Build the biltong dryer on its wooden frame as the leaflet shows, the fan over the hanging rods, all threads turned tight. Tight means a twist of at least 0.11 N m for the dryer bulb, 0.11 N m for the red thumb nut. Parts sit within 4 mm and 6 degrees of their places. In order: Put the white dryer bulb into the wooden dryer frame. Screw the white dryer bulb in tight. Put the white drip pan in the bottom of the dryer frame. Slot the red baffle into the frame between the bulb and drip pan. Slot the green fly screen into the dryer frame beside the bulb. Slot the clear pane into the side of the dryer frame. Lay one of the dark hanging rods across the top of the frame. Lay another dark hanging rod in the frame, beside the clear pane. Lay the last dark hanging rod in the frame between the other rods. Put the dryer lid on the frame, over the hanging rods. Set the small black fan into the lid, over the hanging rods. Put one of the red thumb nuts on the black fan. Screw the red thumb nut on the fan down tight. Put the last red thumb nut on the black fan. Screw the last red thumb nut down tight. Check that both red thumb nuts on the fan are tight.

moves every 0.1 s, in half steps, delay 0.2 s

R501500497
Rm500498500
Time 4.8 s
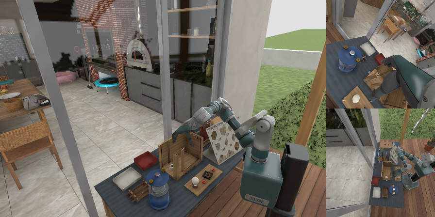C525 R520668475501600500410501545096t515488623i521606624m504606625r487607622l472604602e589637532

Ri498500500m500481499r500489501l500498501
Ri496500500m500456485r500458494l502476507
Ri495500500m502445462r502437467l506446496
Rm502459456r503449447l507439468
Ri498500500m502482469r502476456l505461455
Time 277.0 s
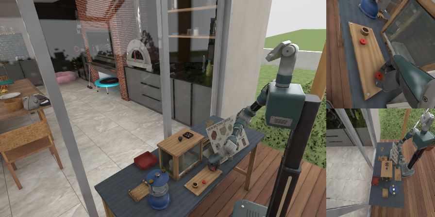C525 R581757512501600501400501504010t515529625i515564626m506544574r490540566l479539559e652684576

Rt500508497i501492497m500500497r500500497l501500497
Rm500500497
Rt501510498i501492498m500500497r500500497l501501497
Rm500500497r500500497l500500497
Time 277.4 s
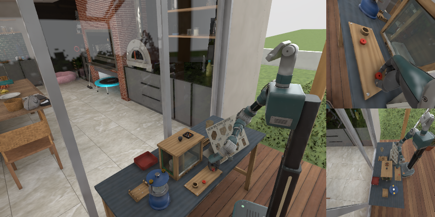C525 R581757512501600501400501504009t515529624i515563625m506544571r491540563l479539556e652684576

Rm500500497
R501496497m500500497r500500497l500500498
R501482497
R502464499t501508498m500500497r499501497l500501498e493490517
R502442499e489484523
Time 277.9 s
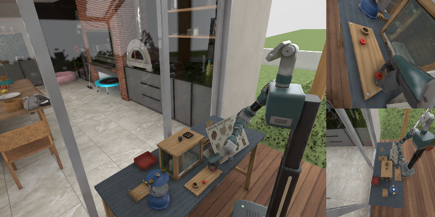C525 R581756512501600501400501504009t515530624i515564625m506544568r491540559l479539554e652684577

R500424500500500500500m500500497l500501498e488480526
R498406501e486476525
R496394502m500501497r500501499l500501499e482474527
R494388505e478470527
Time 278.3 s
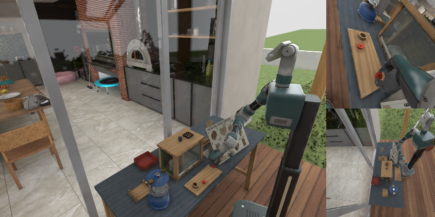C525 R581744512501600501400501504009t515530624i515564625m506544565r490541557l479541552e650680582

R490386512e473468527
R486386516r500502499e469462527
R480388523e469460527
R472394534e470454529
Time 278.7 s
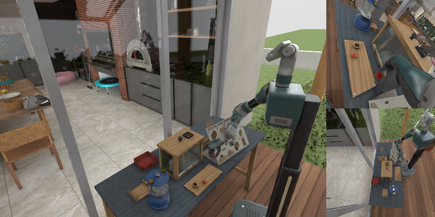C525 R579718515501600501400501504010t515530624i515564625m506545562r490542556l478541551e645674587

R464404545e474452533
R453422557e482450536
R442438567e489452537
R433454576501500502500e496456536
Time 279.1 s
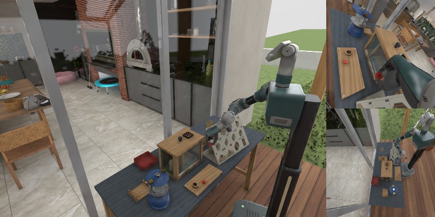C525 R573700523501600501400501504010t515530624i515564625m506545562r490543556l478541551e640664593

R429464581e496460531
R424474581e494462523
R420478576
R416488569
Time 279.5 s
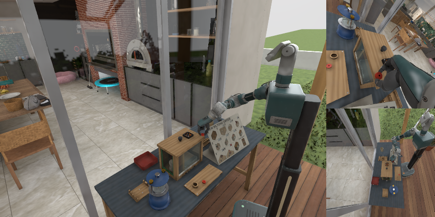C525 R559691539501600501400501504010t515530624i515564625m506545562r490543556l478541551e638656599

R420498559
R437510543
R457518526
R479514513
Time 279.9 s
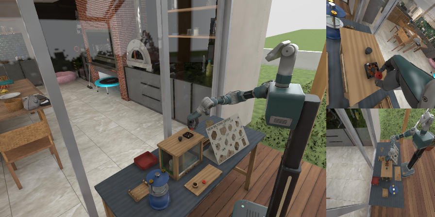C525 R542690553501600501400501504010t515530624i515564625m506545562r490543556l478541551e634651599

R495506503
hold
hold
hold
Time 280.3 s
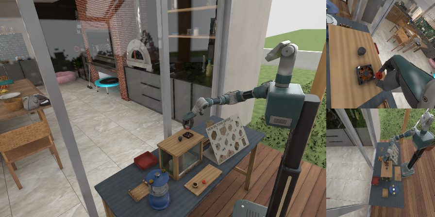C525 R538692556501600501400501504010t515530624i515564625m506545562r490543556l478541551e634652598

hold
R502500495
Rt502508498
hold
hold
